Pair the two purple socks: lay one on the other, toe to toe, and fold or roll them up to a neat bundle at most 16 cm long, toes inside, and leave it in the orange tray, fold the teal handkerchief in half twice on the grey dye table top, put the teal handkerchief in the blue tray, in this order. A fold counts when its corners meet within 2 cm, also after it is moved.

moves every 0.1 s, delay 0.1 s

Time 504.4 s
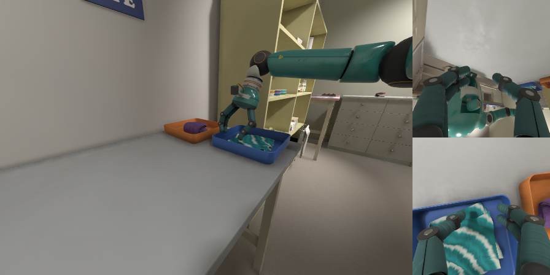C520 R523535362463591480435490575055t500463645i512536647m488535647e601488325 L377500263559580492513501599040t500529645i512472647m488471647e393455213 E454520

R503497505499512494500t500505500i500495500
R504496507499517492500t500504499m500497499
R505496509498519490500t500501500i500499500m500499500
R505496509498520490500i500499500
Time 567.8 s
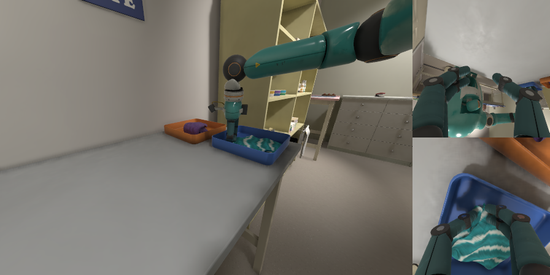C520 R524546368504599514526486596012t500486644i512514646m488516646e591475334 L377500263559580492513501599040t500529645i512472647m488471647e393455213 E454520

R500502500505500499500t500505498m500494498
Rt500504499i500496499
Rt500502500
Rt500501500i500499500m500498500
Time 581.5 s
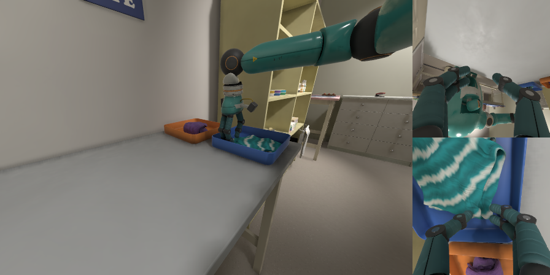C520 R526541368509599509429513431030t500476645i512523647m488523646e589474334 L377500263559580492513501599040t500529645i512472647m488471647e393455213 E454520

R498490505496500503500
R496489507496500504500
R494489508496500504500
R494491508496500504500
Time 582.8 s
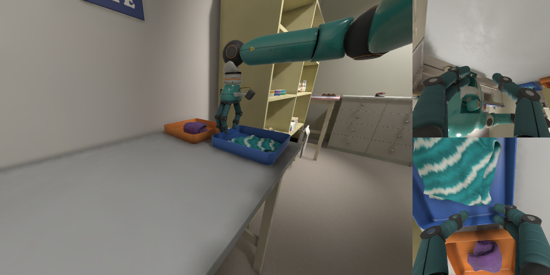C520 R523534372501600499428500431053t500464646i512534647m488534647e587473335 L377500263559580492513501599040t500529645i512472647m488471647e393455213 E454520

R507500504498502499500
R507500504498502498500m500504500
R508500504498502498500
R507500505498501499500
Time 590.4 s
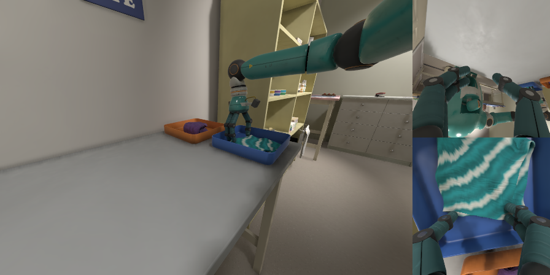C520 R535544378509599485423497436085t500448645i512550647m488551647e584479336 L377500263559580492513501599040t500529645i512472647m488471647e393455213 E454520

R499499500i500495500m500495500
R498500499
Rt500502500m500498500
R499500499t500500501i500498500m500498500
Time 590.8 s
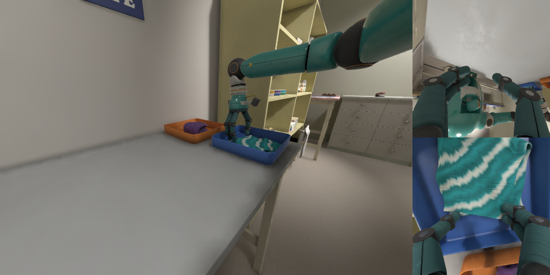C520 R534543377509599485423497436076t500453645i512545647m488546647e584478336 L377500263559580492513501599040t500529645i512472647m488471647e393455213 E454520

Rt500507500i500492500m500493500
Rt500501500i500498500m500499500
Ri500502500m500501500
hold
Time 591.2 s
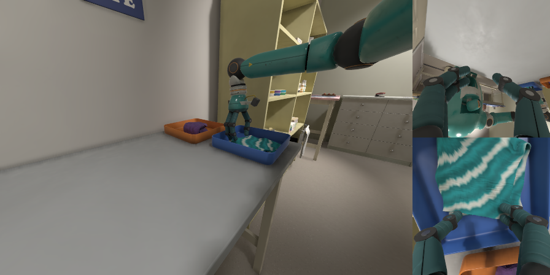C520 R534543377509599485423497436069t500456646i512541647m488542647e584478336 L377500263559580492513501599040t500529645i512472647m488471647e393455213 E454520

hold
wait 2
R498502500500498500500
R497504500500497500500
hold
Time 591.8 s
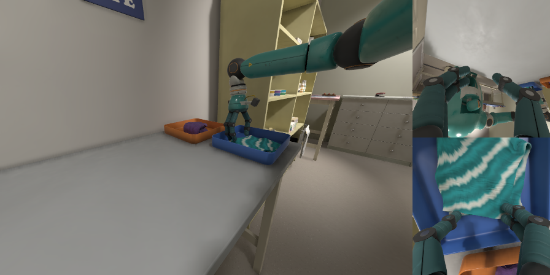C520 R534543377509599486424497435073t500455646i512544647m488544647e584478336 L377500263559580492513501599040t500529645i512472647m488471647e393455213 E454520

R499501500
hold
R500500500
hold
R500502500
R500503500500499500500
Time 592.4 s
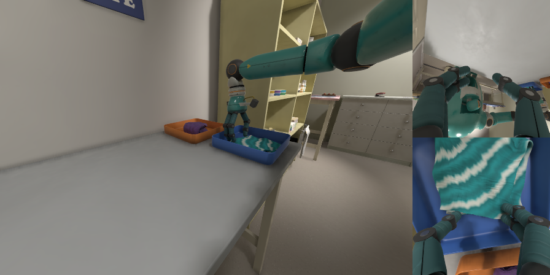C520 R533544377509599486425497434073t500455646i512544647m488544647e584479337 L377500263559580492513501599040t500529645i512472647m488471647e393455213 E454520

R500504500
R500504501
R500503500
hold
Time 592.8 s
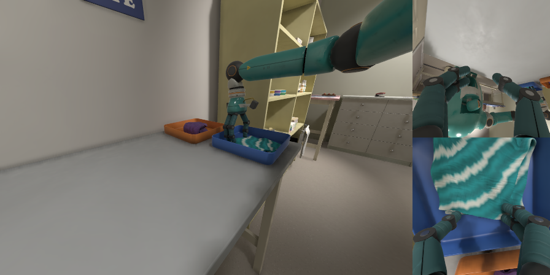C520 R533545377509599486425497434073t500455646i512544647m488544647e583480337 L377500263559580492513501599040t500529645i512472647m488471647e393455213 E454520

R501502500
hold
hold
R500503500499500500500
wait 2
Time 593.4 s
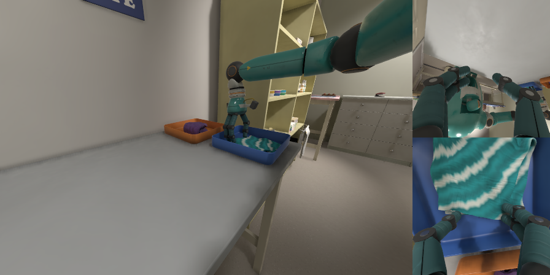C520 R533545378509598485425497434073t500455646i512544647m488544647e583480337 L377500263559580492513501599040t500529645i512472647m488471647e393455213 E454520

R501503500t500498500i500502500m500502500
R502503501t500495500i500503500m500504500
R502503501500501501500i500503500m500505500
R502503501t500494500i500503500m500506500
R503503501t500493500i500504500m500506500
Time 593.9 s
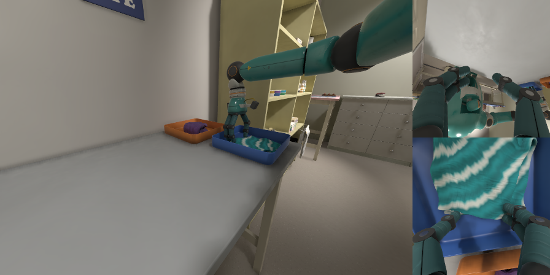C520 R533545378508599485425496434077t500453645i512547647m488547646e584480337 L377500263559580492513501599040t500529645i512472647m488471647e393455213 E454520

Rt500493500
R502503501
Rt500494500i500502500
hold
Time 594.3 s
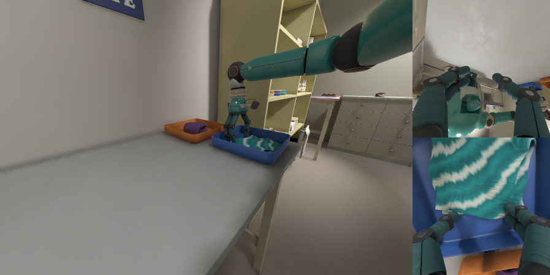C520 R534545378508599486425497434085t500449645i512550647m488551647e584480337 L377500263559580492513501599040t500529645i512472647m488471647e393455213 E454520

R501503500499500500500i500501500m500501500
Rt500498500i500499500
Rt500499500
Rt500505500i500497500m500496500
R501500500t500510500i500494500m500493500
R500497499t500512500i500492500m500491500
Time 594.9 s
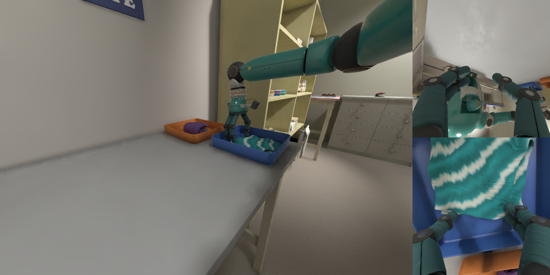C520 R534545378509599486425497434084t500449645i512549647m488550646e584480337 L377500263559580492513501599040t500529645i512472647m488471647e393455213 E454520

R500495499
R500493500t500507500i500495500m500495500
R501495501t500511499i500491500m500491500
R502499502t500495500i500502500m500501500
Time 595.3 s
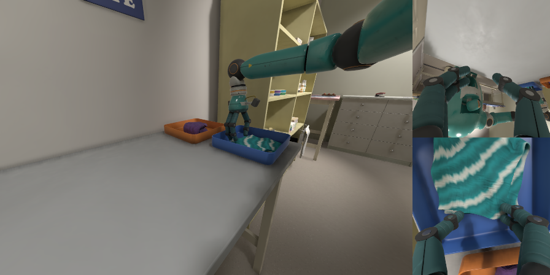C520 R534543378508599485425496434064t500461645i512541647m488542646e584479337 L377500263559580492513501599040t500529645i512472647m488471647e393455213 E454520

R503501503
R502500502i500506500m500505500
hold
R500500500
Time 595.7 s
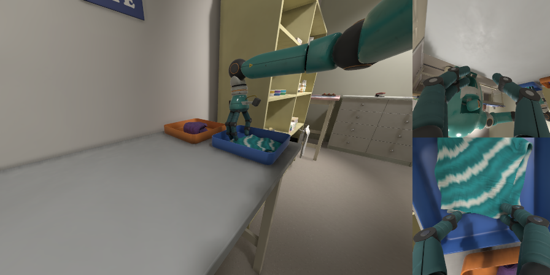C520 R535543379508598485425496434071t500456645i512543647m488543647e584478337 L377500263559580492513501599040t500529645i512472647m488471647e393455213 E454520

R500500500 L500500500
R500502500
R500504500
R500505500
R500505500
R501506499499500501500
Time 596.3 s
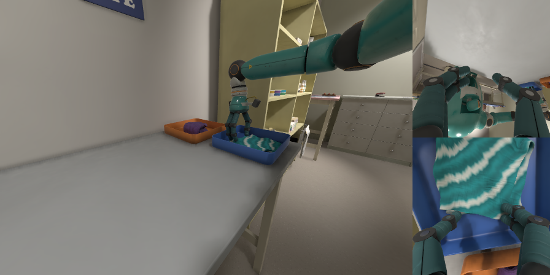C520 R535544379508599485425496434072t500455645i512544647m488543647e584479337 L377500263559580492513501599040t500529645i512472647m488471647e393455213 E454520

R501506499
hold
R500505500
hold
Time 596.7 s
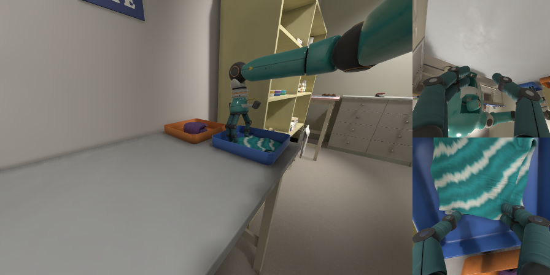C520 R535545379508599485425496434072t500455645i512544647m488543646e584479337 L377500263559580492513501599040t500529645i512472647m488471647e393455213 E454520

hold
R500505499500500500500
R500505499500500499500
hold
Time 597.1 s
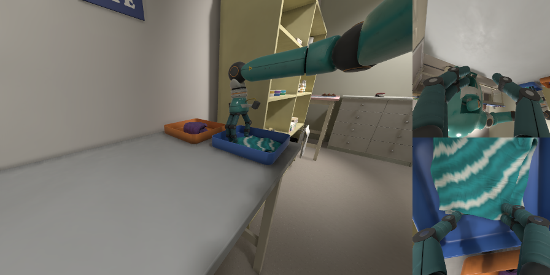C520 R535545379508599486425497434072t500455645i512544647m488544646e584479337 L377500263559580492513501599040t500529645i512472647m488471647e393455213 E454520

hold
Rt500500501m500501501
R501504500499500501500
hold
Rt500499501
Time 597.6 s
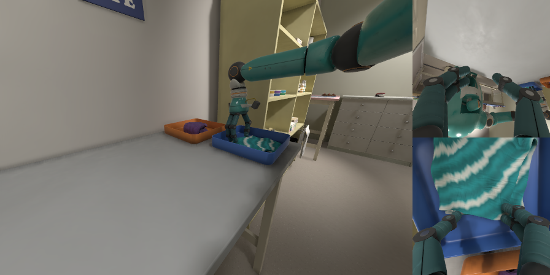C520 R535545379508599485425496434072t500456646i512544647m488544647e584479337 L377500263559580492513501599040t500529645i512472647m488471647e393455213 E454520

R500505499
hold
Rt500499500
hold
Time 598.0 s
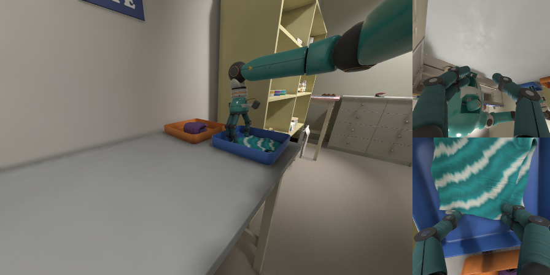C520 R535545379508599486425497434072t500455646i512544647m488544647e584479337 L377500263559580492513501599040t500529645i512472647m488471647e393455213 E454520

hold
hold
Rm500501500
R500505499499500500500t500499500
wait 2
R500505499t500496500i500502500m500503500
R499505498499501500500t500494500i500505500m500505500
R498505498t500493500i500505500m500506500
R499505498t500493500i500506500m500506500
R499505498t500493500i500506500m500507500
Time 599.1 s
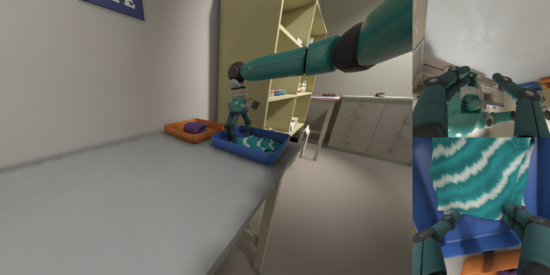C520 R534545379508599485424497435078t500452645i512547647m488547647e584480337 L377500263559580492513501599040t500529645i512472647m488471647e393455213 E454520

R499505498
Rm500506499
Ri500502499
Rm500503500
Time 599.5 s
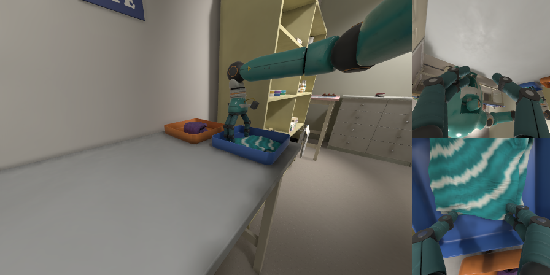C520 R534545378508599485424497435087t500448645i512552647m488551646e584480337 L377500263559580492513501599040t500529645i512472647m488471647e393455213 E454520

Ri500498500m500501500
Rt500503501m500497501
R500505499499501500500t500508500i500494501m500493501
Rt500514500i500491501m500489501
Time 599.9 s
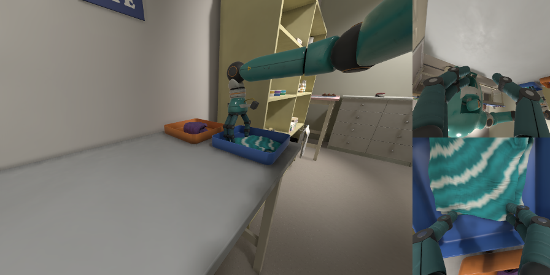C520 R534545378509599486424498435087t500448646i512551646m488553646e584480337 L377500263559580492513501599040t500529645i512472647m488471647e393455213 E454520

R500505499499500500500t500516499i500490500m500488500
Rt500511500
Rt500504500i500496500m500494500
Rt500505500i500494500m500492500
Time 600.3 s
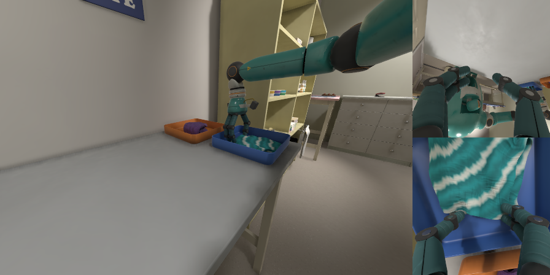C520 R533545378509599486424497436065t500461645i512542647m488544646e583480337 L377500263559580492513501599040t500529645i512472647m488471647e393455213 E454520

Rt500503500i500495500
hold
Rt500502500
hold
R500505498t500497501i500502500m500501501
R499505498
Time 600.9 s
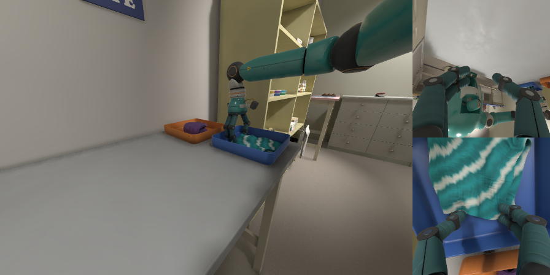C520 R533545378509599486424497436058t500464645i512538647m488539646e583480337 L377500263559580492513501599040t500529645i512472647m488471647e393455213 E454520

R499505497t500486501i500511500m500511501
R499505497500500499500t500481500i500516500m500517500
Rt500480499i500517499m500518499
R500506499t500485498i500513499m500515499
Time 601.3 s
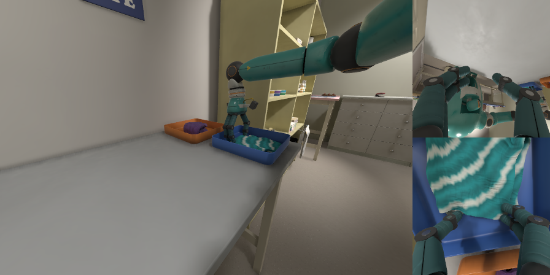C520 R533545378509599486424498436077t500453646i512547647m488546647e583480337 L377500263559580492513501599040t500529645i512472647m488471647e393455213 E454520

R500505499t500491499i500509499m500510500
Rt500494499i500501500m500508500
Ri500496500
Rt500498500m500504500
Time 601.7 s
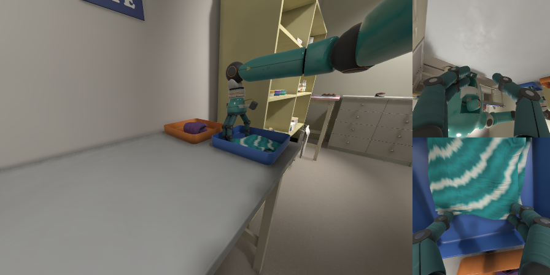C520 R533546377509599486424498436101t500440645i512559646m488557646e583480337 L377500263559580492513501599040t500529645i512472647m488471647e393455213 E454520

Rt500507501i500497501m500498501
Rt500511501i500497501m500495501
R500501499t500508501i500499501m500496501
R500497499t500501501i500501500m500499500
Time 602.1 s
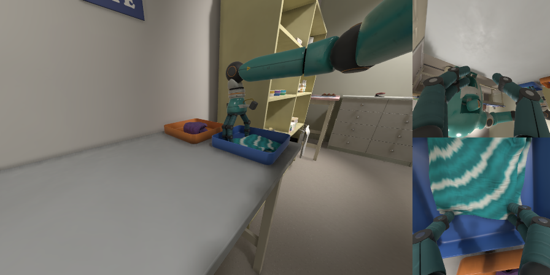C520 R533545377509599486424498436093t500445645i512555647m488557647e583480337 L377500263559580492513501599040t500529645i512472647m488471647e393455213 E454520

R500492500t500495500i500503500m500501500
R499486500m500502500
R497482500m500502500
R495482499
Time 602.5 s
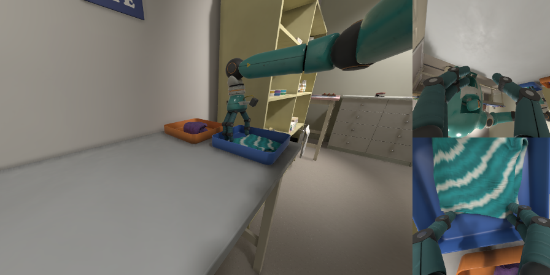C520 R533542377510599486424498436097t500443646i512557647m488556647e583478337 L377500263559580492513501599040t500529645i512472647m488471647e393455213 E454520

R493485497t500499500
R491488496
R490491496
R491495496
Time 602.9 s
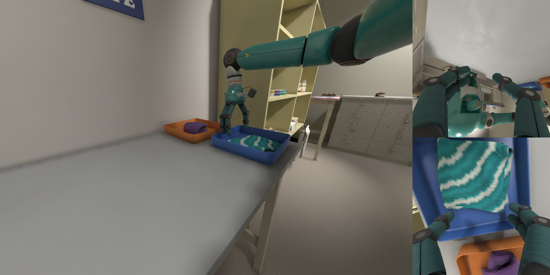C520 R530535376510599486423498436099t500442645i512557647m488557647e582476338 L377500263559580492513501599040t500529645i512472647m488471647e393455213 E454520

R495498497
hold
hold
hold
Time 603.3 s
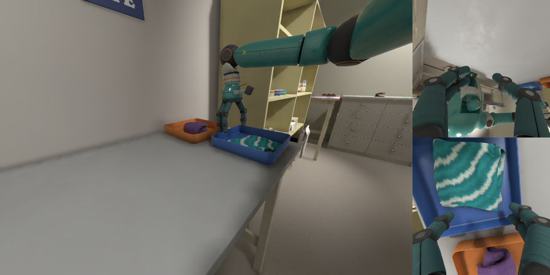C520 R527534375510598486424498436099t500441645i512557647m488557647e581476338 L377500263559580492513501599040t500529645i512472647m488471647e393455213 E454520

R500499501500494501500t500506500i500493500m500496500
R499499502501486502500i500491500
R498498502502475504500i500496500m500495500
R497498503503466506500i500496500m500495500
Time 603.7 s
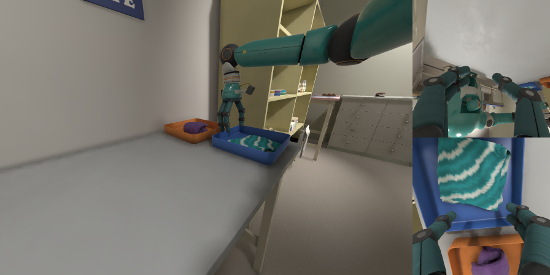C520 R527533376509599488434497425089t500446645i512551647m488554647e581476338 L377500263559580492513501599040t500529645i512472647m488471647e393455213 E454520

R497497504504460506500t500501500m500495500
R497496504504458506500t500502500m500496500
R497497504503458506500t500504500
R497498504502457505500t500502500i500498500m500498500
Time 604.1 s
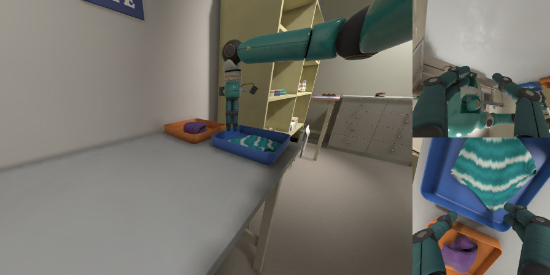C520 R526532377504600497488498401084t500448645i512548647m488549647e584473337 L377500263559580492513501599040t500529645i512472647m488471647e393455213 E454520

R497499504501457503500t500507500i500493500m500494500
R496500504501457502500t500501500i500499500m500498500
R496500504501456501500i500502500m500501500
R497500504500456500500
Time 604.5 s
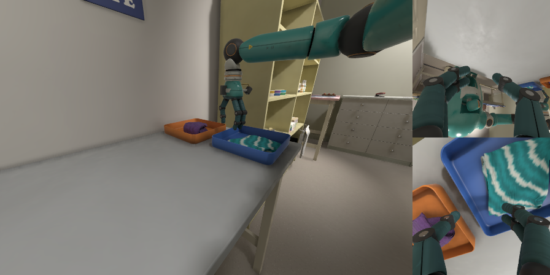C520 R524532379500600500551500414076t500452645i512545647m488545647e585472336 L377500263559580492513501599040t500529645i512472647m488471647e393455213 E454520

R497500504500456499500
R496500504500457500500
R496501504500457500500
R496501504501456500500
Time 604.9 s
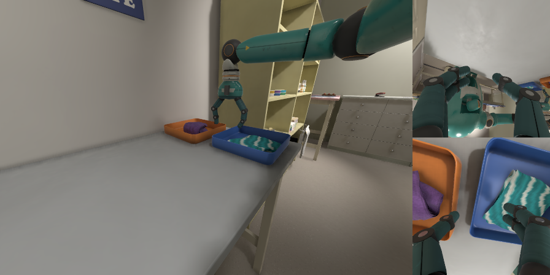C520 R522532381500600499593500463080t500451645i512548647m488547647e583473337 L377500263559580492513501599040t500529645i512472647m488471647e393455213 E454520

R496501504501456500500
R496502504500457499500
R496502504500458499500
R496501503500461500500
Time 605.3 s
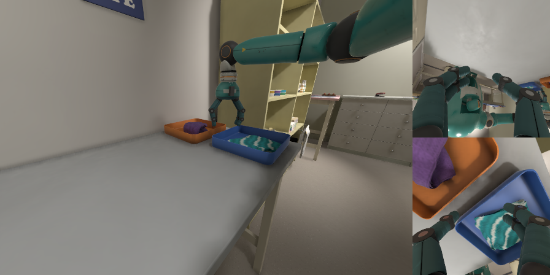C520 R521532383501600500596499527080t500451645i512548647m488547647e581475338 L377500263559580492513501599040t500529645i512472647m488471647e393455213 E454520

R497501502500471500500
R498501501501481500500
R500500501501491500500
R501500501500497500500
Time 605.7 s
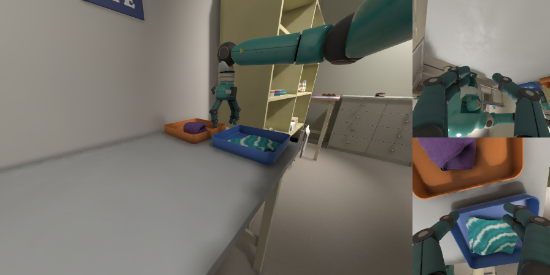C520 R519533384500600500579499562080t500451645i512548647m488547647e579475339 L377500263559580492513501599040t500529645i512472647m488471647e393455213 E454520

R500500500
hold
hold
hold
R501500498500503500500t500509500i500492500m500492500
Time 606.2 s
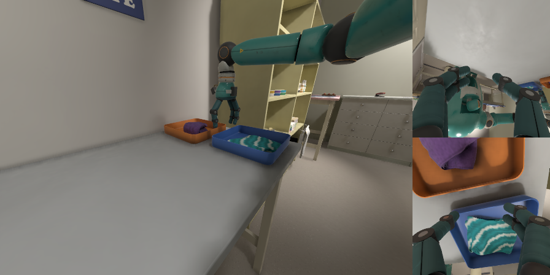C520 R519532384500600500578500562080t500451645i512548647m488547647e579475339 L377500263559580492513501599040t500529645i512472647m488471647e393455213 E454520

R501500496501506500500t500512500i500489500m500488500
R502500493502511500500t500511500i500489500m500488500
R503501490503514500500t500511500i500488500m500488500
R503501488503516500500t500511500i500488500m500488500
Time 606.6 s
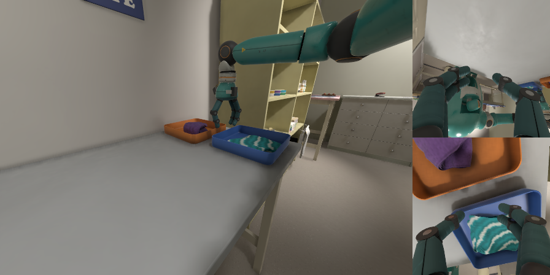C520 R520533381501600502585498552057t500462645i512537647m488536647e581474338 L377500263559580492513501599040t500529645i512472647m488471647e393455213 E454520

R503500487503518499500t500512500i500488500m500488500
R503500487503518499500t500502499i500497499m500498499
R502500487503517500500t500508498i500493498m500494498
R503500487503518500500t500501500i500498500m500499500e506498497
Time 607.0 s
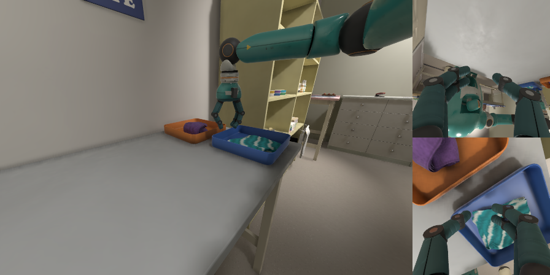C520 R522533375503600508597495525036t500473645i512526646m488526646e586471336 L377500263559580492513501599040t500529645i512472647m488471647e393455213 E454520

R503500488503518500500t500507499i500494499m500494499
R503501488502518500500t500511497i500491498m500491498
R503501488502518499500t500500501i500499500m500500501
R503500487503517499500t500504500i500496500m500497500
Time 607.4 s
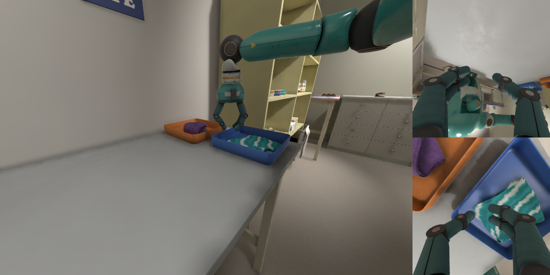C520 R523533371506599510600494501020t500482643i512519645m488519645e588470335 L377500263559580492513501599040t500529645i512472647m488471647e393455213 E454520

R503501487503517500500t500495502i500503501m500503501
R502502488503517500500i500503501m500502501
R502503489503515499500
R502508492502510499500
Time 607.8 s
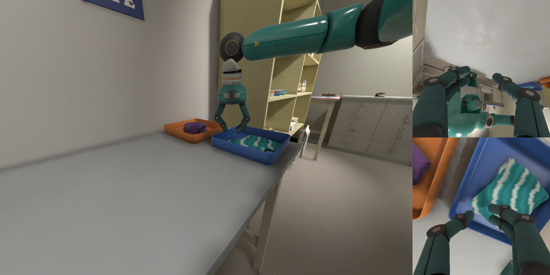C520 R524533365510599513597494476026t500478645i512521646m488521646e589468334 L377500263559580492513501599040t500529645i512472647m488471647e393455213 E454520

R502513494500506500500
R501516496500503500500
R501516497500501500500
R501513498
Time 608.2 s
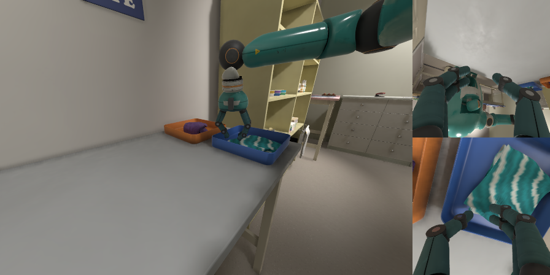C520 R525539363511598514594494468028t500477645i512522646m488522647e589471334 L377500263559580492513501599040t500529645i512472647m488471647e393455213 E454520

R501508499
R500504500
hold
hold
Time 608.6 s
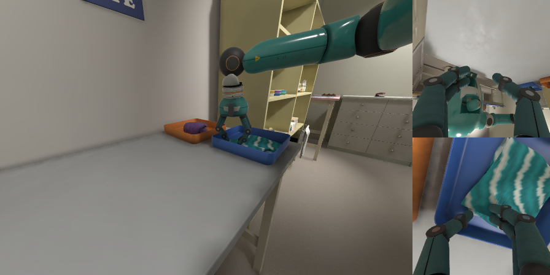C520 R525542362511598514594494468028t500477645i512522646m488522647e590472334 L377500263559580492513501599040t500529645i512472647m488471647e393455213 E454520

hold
R501503500
R501505500
R501507500500499499500
R501507500
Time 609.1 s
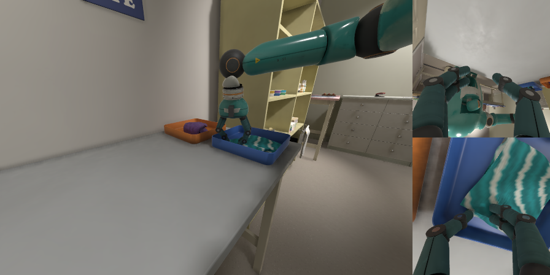C520 R525544363511598514595494468028t500477645i512522646m488522647e590473334 L377500263559580492513501599040t500529645i512472647m488471647e393455213 E454520

R501506500
R501506500499500500500
hold
hold
